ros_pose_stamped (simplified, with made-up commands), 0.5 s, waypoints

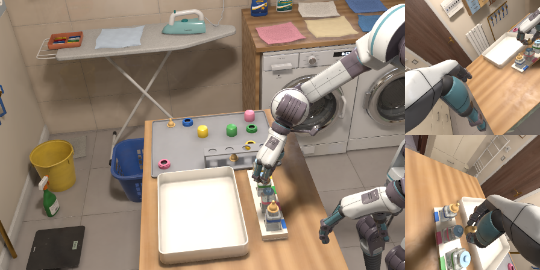R 596 -103 177, 7 -17 -98, 89 46 -2, 19, tips 22 37 153, 34 76 155, 9 76 155. L 599 354 352, 1 0 -100, -87 50 0, 119, tips 21 14 152, 30 -130 154, 6 -130 154. Base. Camera 1194 942 1268, -27 -75 -60, -92 38 -6
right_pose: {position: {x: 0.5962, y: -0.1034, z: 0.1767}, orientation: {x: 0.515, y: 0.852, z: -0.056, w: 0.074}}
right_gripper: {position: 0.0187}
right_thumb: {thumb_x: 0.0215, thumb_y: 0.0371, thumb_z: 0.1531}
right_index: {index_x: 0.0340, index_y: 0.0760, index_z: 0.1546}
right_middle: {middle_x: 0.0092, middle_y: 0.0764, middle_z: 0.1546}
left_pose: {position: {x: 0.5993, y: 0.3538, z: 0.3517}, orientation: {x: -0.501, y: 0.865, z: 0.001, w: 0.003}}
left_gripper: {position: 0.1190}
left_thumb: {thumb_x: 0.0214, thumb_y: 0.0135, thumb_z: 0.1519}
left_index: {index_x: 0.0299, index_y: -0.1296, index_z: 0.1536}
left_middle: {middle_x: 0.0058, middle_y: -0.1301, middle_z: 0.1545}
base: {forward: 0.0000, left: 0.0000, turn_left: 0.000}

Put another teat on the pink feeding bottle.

right_pose: {position: {x: 0.5870, y: -0.0849, z: 0.1601}, orientation: {x: 0.492, y: 0.865, z: -0.054, w: 0.076}}
right_gripper: {position: 0.0038}
right_thumb: {thumb_x: 0.0216, thumb_y: 0.0395, thumb_z: 0.1529}
right_index: {index_x: 0.0337, index_y: 0.0746, index_z: 0.1543}
right_middle: {middle_x: 0.0092, middle_y: 0.0749, middle_z: 0.1541}
left_pose: {position: {x: 0.5993, y: 0.3534, z: 0.3519}, orientation: {x: -0.501, y: 0.865, z: 0.000, w: 0.004}}
base: {forward: 0.0000, left: 0.0001, turn_left: 0.000}
